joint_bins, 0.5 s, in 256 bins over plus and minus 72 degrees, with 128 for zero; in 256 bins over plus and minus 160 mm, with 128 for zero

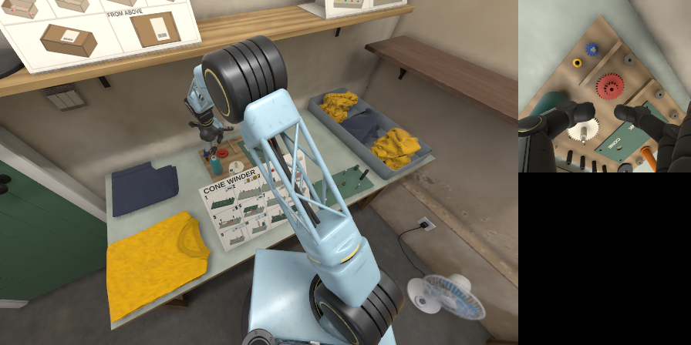R joints -44 45 -6 85 -6 45 60, 684 482 884, 16 -5 -99, 95 -26 17, 25, tips 0 -25 158, 30 125 157, 0 23 160, -30 122 159. Torso joints 454. Base. Camera 13 210 1596, 59 5 -81, 9 -100 0

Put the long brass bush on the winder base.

121 138 128 121 128 126 136 43 128 128 128 128 128 128 128 128 128 128 128 128 128 128 128 128
